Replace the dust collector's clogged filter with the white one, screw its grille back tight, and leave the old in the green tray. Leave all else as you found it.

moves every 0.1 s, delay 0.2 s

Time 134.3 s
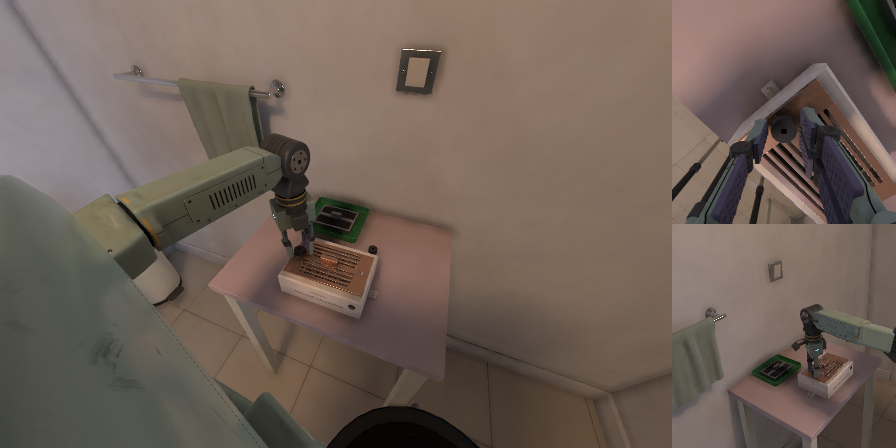C542 R475613353500600500575500566033e430550275

R500500500500441500500e499502500
R500501500500441500500
R500500500500443500500e504488498
R500499500500456500500e499502500
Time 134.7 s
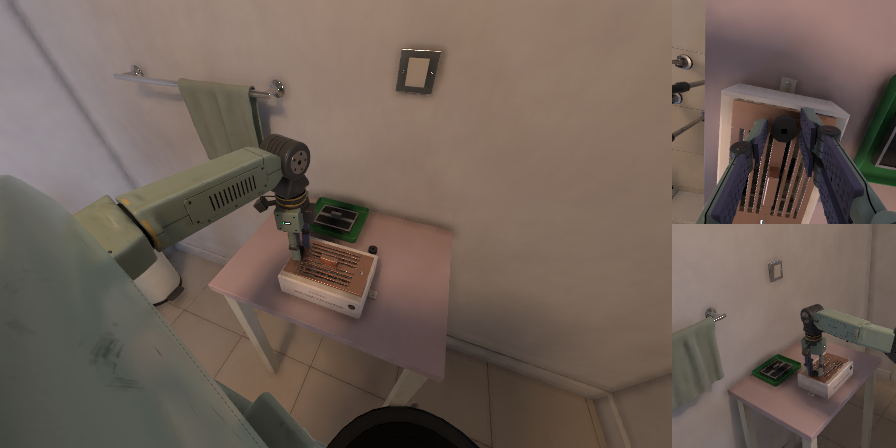C542 R475614353500600500494500600033e431548275

R499500500500472500500e497507500
R500501500500486500500
hold
hold
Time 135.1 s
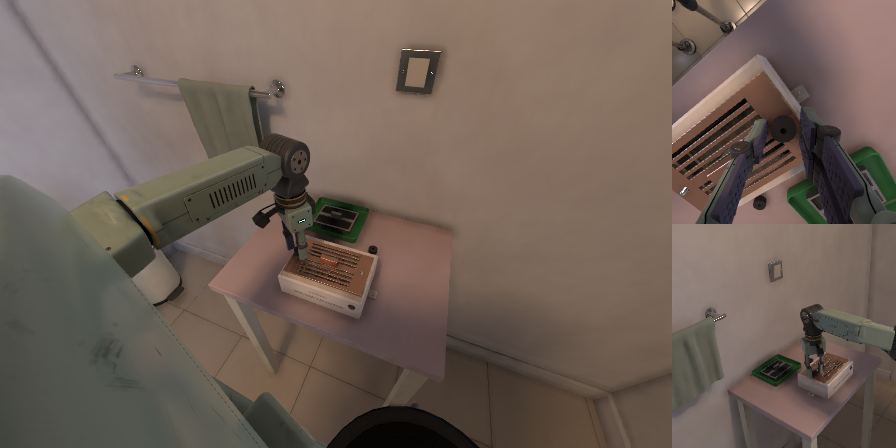C542 R475613353500600500442500582034e430549275

hold
R500500500500509500488
R500500500500520500500
R500500500500537500500
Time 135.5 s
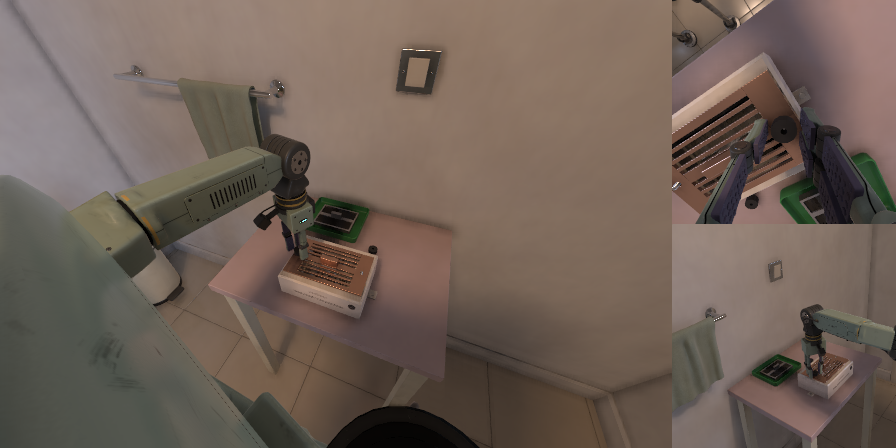C542 R475614353500600500439500579033e431548275

R500500500500552500500e495517502
R500500501500557500500
R500500500500560500500
R500500500500560500500
